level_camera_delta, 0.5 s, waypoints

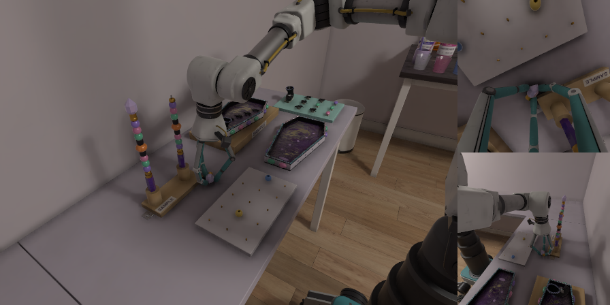R -69 478 562, -7 100 2, -100 -7 -2, 20, tips 0 -17 199, 13 8 199, -14 8 199. Camera 492, -2 57 82, 100 3 0

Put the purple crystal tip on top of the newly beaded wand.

R500448500479500501486t500507498i492493497m508494497
